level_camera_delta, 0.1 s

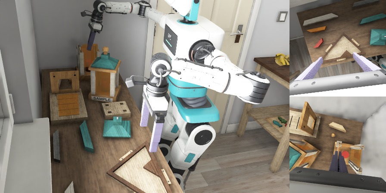R -294 610 1620, -25 96 -9, -35 0 94, 2. L 57 581 757, -6 100 -1, -22 0 97, 128. Base. Camera 816, 4 49 87, 100 -8 0

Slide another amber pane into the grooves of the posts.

R500531500500500500498 L500500500 B500500500
